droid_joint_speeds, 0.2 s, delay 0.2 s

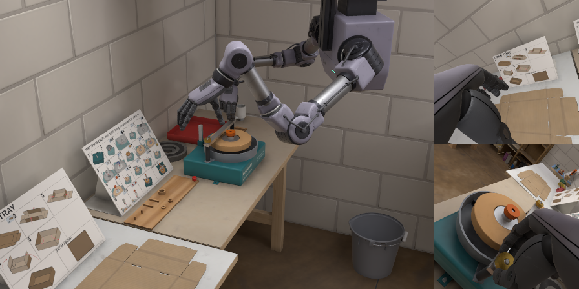R joints -7 56 104 87 -73 -64, 382 -418 186, -1 -1 -100, 32 95 -1, 22, tips 15 27 124, 22 63 124, 5 64 125, -11 40 61, -27 38 55. L joints 54 27 96 28 -112 3, 593 425 527, 0 0 -100, -100 0 0, 96, tips 15 12 123, 26 -105 124, 5 -106 125, -16 -106 122, -40 -102 103. Torso joints 663. Base. Camera 725 1995 1202, -10 -90 -43, -99 12 -1

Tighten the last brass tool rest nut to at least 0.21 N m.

[-0.54, -0.15, 0.42, -1.89, 0.60, 2.61, 0.93, 0.005, 0.002, 0.000, 0.000, 0.000, 0.000, 0.000, -0.004, -0.005, 0.000, 0.003, -0.007, 0.000, 0.003, -0.006, 0.00, 0.00, 0.00, 0.00, 0.00, 0.00, 0.00, 0.000, 0.000, 0.000, 0.000, 0.000, 0.000, 0.000, 0.000, 0.000, 0.000, 0.000, 0.000, 0.000, 0.000, 0.000, 0.000, 0.000, 0.000, 0.00]
